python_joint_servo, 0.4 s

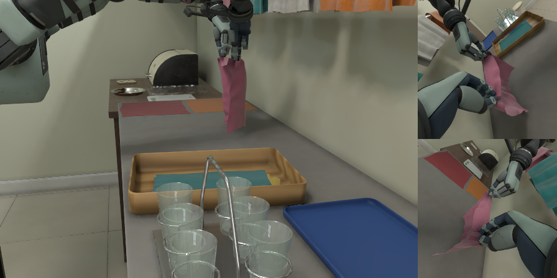R joints 128 9 33 62 2 -49 -57, 624 -41 236, 0 0 -100, 42 91 0, 0, tips 13 34 104, 20 44 105, 6 46 105, -8 36 47. L joints 121 13 31 48 -7 -66 -66, 639 112 236, 0 -1 -100, -25 97 0, 0, tips 15 -33 103, 19 -44 104, 5 -37 105, -9 -36 47. Torso joints 675. Base. Camera 236 -1071 342, 28 92 -29, 96 -29 0
right.servo_j([2.227, 0.149, 0.582, 1.079, 0.030, -0.861, -0.997])
right.gripper.move(0.000)
right.move_thumb(0.013, 0.034, 0.104)
right.move_index(0.020, 0.044, 0.105)
right.move_middle(0.006, 0.046, 0.105)
right.move_ring(-0.008, 0.036, 0.047)
left.servo_j([2.114, 0.231, 0.537, 0.842, -0.115, -1.145, -1.161])
left.gripper.move(0.000)
left.move_thumb(0.015, -0.033, 0.103)
left.move_index(0.019, -0.044, 0.104)
left.move_middle(0.005, -0.037, 0.105)
left.move_ring(-0.009, -0.036, 0.047)
torso.move(0.675)
base.move(0.000, 0.000, 0.000)

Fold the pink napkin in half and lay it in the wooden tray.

right.servo_j([2.257, 0.209, 0.608, 1.310, 0.090, -0.686, -1.047])
right.gripper.move(0.001)
right.move_thumb(0.014, 0.045, 0.099)
right.move_index(0.019, 0.039, 0.102)
right.move_middle(0.005, 0.039, 0.102)
right.move_ring(-0.008, 0.035, 0.048)
left.servo_j([2.196, 0.296, 0.470, 1.137, -0.135, -0.951, -1.193])
left.move_thumb(0.014, -0.040, 0.100)
left.move_index(0.018, -0.040, 0.103)
left.move_middle(0.005, -0.032, 0.102)
